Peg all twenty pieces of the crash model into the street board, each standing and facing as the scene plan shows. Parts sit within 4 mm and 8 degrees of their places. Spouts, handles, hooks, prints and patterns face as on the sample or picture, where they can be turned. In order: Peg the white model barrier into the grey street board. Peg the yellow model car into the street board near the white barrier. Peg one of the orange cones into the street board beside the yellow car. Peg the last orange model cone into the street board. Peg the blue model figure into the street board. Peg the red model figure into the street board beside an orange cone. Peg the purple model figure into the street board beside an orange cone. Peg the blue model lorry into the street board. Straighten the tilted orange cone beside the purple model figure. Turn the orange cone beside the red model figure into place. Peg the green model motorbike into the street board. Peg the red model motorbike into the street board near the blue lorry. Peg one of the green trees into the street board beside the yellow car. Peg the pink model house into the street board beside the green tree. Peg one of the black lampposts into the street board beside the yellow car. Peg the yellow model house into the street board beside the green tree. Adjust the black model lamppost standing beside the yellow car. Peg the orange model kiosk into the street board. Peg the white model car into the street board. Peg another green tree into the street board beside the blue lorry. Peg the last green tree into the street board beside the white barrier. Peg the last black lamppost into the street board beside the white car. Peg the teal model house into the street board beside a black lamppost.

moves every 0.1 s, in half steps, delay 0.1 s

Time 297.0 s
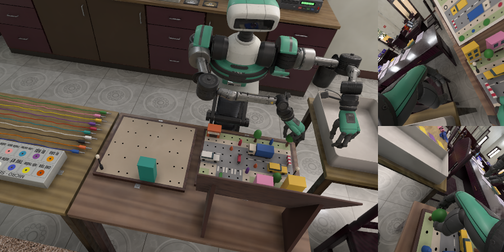C547 R632723451501600499591499459030t515522624i524566626m506568625r490543556l478542551e524670472 L657691420500600500499500600025t515473624i524433625m507433625r490460566l478461560e697660517

hold
hold
hold
hold
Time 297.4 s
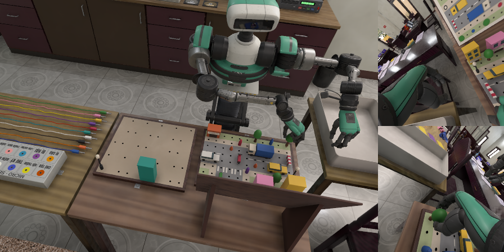C547 R632723451501600499591498459030t515521624i525565626m506567625r490543556l478542551e524672473 L657690420500600500499500600025t515473624i524433625m507433625r490460566l478461560e696660517

R500510498502500502500t503526493i497484495m499491497
R502516498504500504500t504533489i496481493m499488495
R500518498t504534489i496480493m499487495
R498518498502500504500t505534489
R498516498i496479492
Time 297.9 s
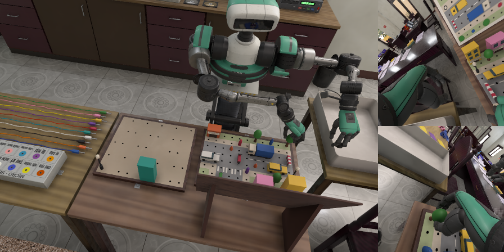C547 R632724451500600501591500459029t514522624i524565626m506567625r490543556l478542551e526672473 L656690420500600500499500600025t515473624i524433625m507433625r490460566l478461560e696660517

hold
hold
hold
hold
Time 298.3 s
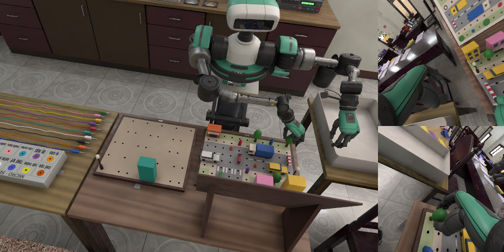C547 R632725451499600501591501459029t514522624i523565626m505567625r490543556l478542551e526673473 L657690420500600500499500600025t515473624i524433625m507433625r490460566l478461560e696660517

R498512498
R498516498
R498518498
R498516500
hold
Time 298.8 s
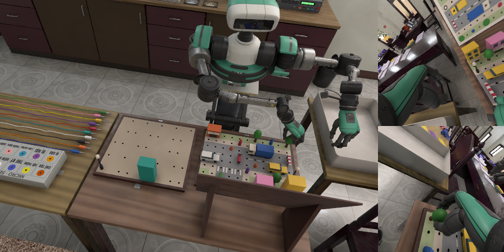C547 R632726451499600501591501459029t514522624i523565626m505567625r490543556l478542551e526673473 L656690420500600500499500600025t515473624i524433625m507433625r490460566l478461560e696660517

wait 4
R498508498t503518496i499489497m500494498
R500504498t500499500i500499500m500499500
Ri500501500m500501500
Rt500499500i499502500m500502500
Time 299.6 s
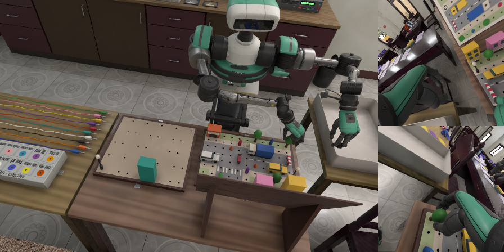C547 R632726451499600501591501459030t514521624i524565626m505567625r490543556l478542551e526673473 L657690420500600500499500600025t515473624i524433625m507433625r490460566l478461560e696660517

R498502500t500499500i499502500m500503500
R498498500t500498500i500503500m500503500
R498484500t501494500i500511500m500508500r500500503l500499503
R498474498t501496500i500511499m501507500r500499504
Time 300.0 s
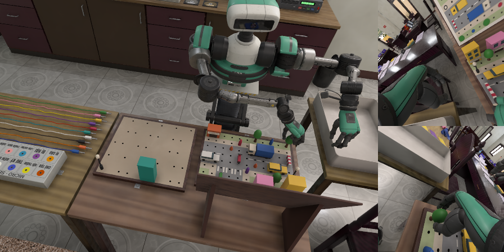C547 R632726451499600501591502459037t514518624i523569626m505570625r490543556l478542551e526673473 L657690420500600500499500600025t515473624i524433625m507433625r490460566l478461560e696660517

R498478500t501499500i500507499r500498507l501498506
Ri500501500l500499503
Rr499500504l500500503
Rt500501500r500500502l500500502
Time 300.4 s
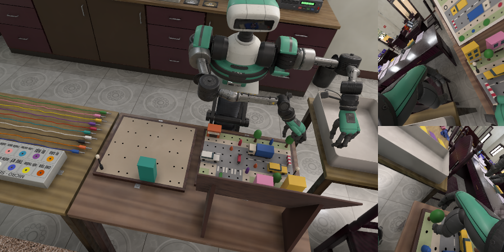C547 R632723451499600501591502459046t515516624i523578625m506577625r490541563l478540556e526672473 L657690420500600500499500600025t515473624i524433625m507433625r490460566l478461560e696660517

R498496498r500500502
R486472496500504500500
R470444494500508500500r500500502l501500501
R442432489500514500500r500499501e446464491
R418438485500518500500e424464493
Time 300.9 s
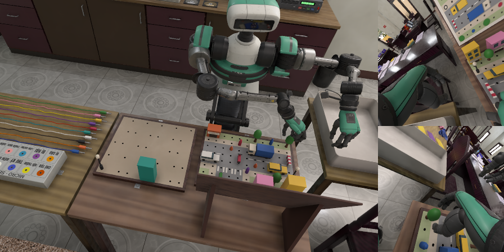C547 R630719450499600501591502458045t515516624i523577626m506577625r490541565l478540558e523670472 L657691420500600500499500600025t515473624i524433625m507433625r490460566l478461560e696660517

R400452481500522500500l500499501e412472497
R394468479502524500500t500503500i500496500m500497500e406484505
R388482477502526502500t500505500i500494500m500495500e406490511
R388490477502528502500i500494500e406494519
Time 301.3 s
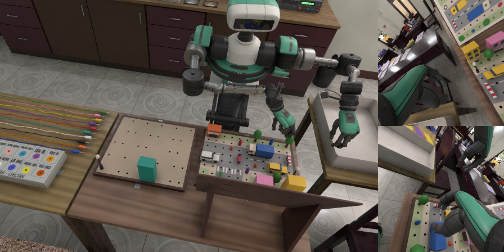C547 R610708446500600501583501444045t515517624i523576626m506576625r490540566l479539559e506664472 L657691420500600500499500600025t515473624i524433625m507433625r490460566l478461560e697660517

R386498477502528502500t500505500i500494500m500495500e408498525
R386500477500526502500t500504500m500495500e410498531
R386502477500526502500t500504500e416498535
R386500477502526502500i500497499m500499499e418498541
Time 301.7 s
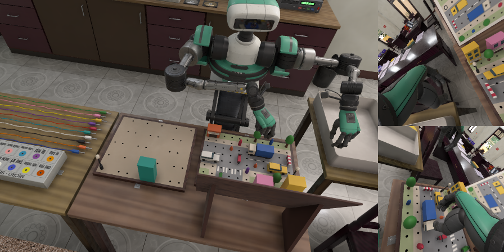C547 R587706441499600501571501429032t515523624i523569626m506570625r490540566l478539559e487663477 L657690420500600500499500600025t515473624i524433625m507433625r490460566l478461560e697660517

R386498475502528500500t501509498i500495499m500496499r500501498l501501498e423498545
R388500477502528502500t500501500i501500500m500500501r500500501l501500500e425500549
R388502477500526502500i500502500m500500501r500500501e433500551
R388500477500526502500l500500501e437498553
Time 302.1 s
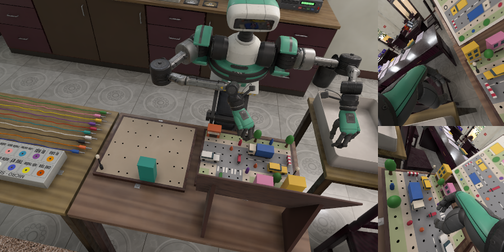C547 R567706437500600502557502418023t515528624i523565625m506567624r490540565l479539559e470663486 L657691420500600500499500600025t515473624i524433625m507433625r490460566l478461560e697660517

R388500477500526502500i500501500e441498555
R388498477502528502500e447498555
R388498477502528500500e453496555
R388500477500526500500e459496556
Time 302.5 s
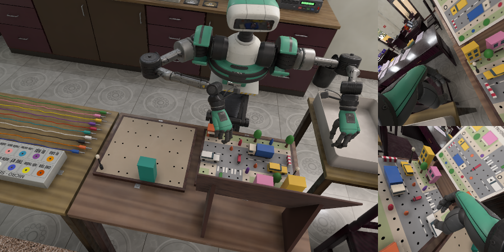C547 R541706432499600502539502408027t515526624i524568625m506568625r490540566l479539559e458663497 L657691420500600500499500600025t515473624i524433625m507433625r490460566l478461560e697660517

R386500477500526502500
R386498477500526502500
R388500479502528502500
R388498477500528500500
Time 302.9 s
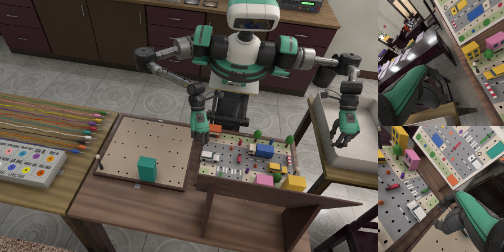C547 R518706427500600503521503402027t515526624i524568625m506568625r490540566l479539559e451662508 L657690420500600500499500600025t515473624i524433625m507433625r490460566l478461560e697659517

R388498477500526500500
R386500477500526502500
R386500477500528502500e488492528
R386498477500528500500
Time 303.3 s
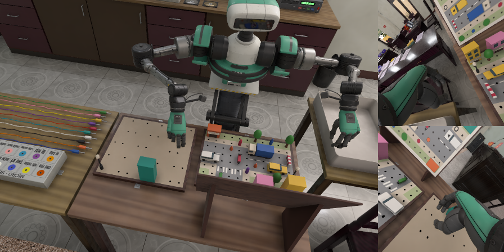C547 R495706422500600503502503400027t515526624i524568625m506568625r490540566l479539559e447663516 L657691420500600500499500600025t515473624i524433625m507433625r490460566l478461560e697659517

R388498477500526500500
R388498477500526502500
R388500477500528502500
R388498479500528500500
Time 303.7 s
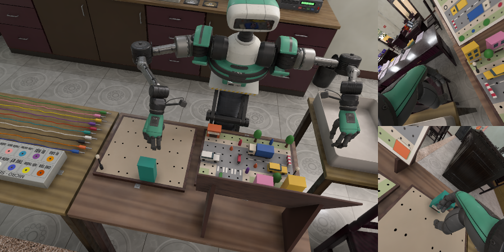C547 R472706418501600503483504402027t515526624i524568625m506568625r490540566l479539559e445662520 L657691420500600500499500600025t515473624i524433625m507433625r490460566l478461560e697660517

R388500479500526500500
R388500477500526500500e504494488
R388500477500526502500
R388498477500528502500
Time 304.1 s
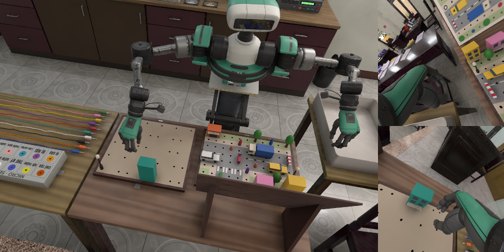C547 R449706413502600504464504407027t515526624i524568625m506568625r490540566l479539559e446662519 L657691420500600500499500600025t515473624i524433625m507433625r490460566l478461560e697660517

R388500477502528502500
R390504477500526502500
R402508481500524502500
R418512483500520502500
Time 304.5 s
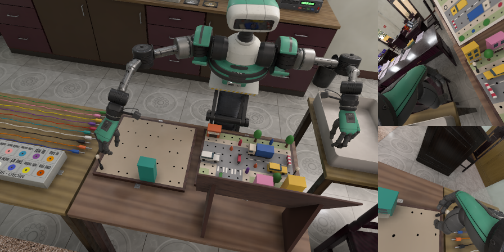C547 R426706408503600504447505415027t515526624i524568625m506568625r490540566l479539559e449662512 L657690420500600500499500600025t515473624i524433625m507433625r490460566l478461560e696660517

R440514487500514502500
R460518492500510502500
R480516496
R492512496
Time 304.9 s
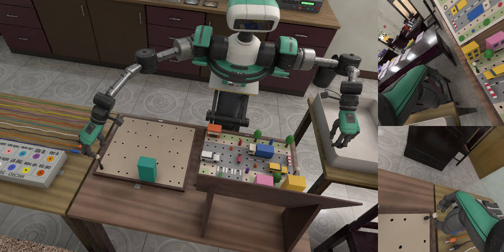C547 R413709406503600504438505422027t515526624i524568625m506568625r490540566l479539559e453663504 L657691420500600500499500600025t515473624i524433625m507433625r490460566l478461560e696660517

hold
hold
hold
hold
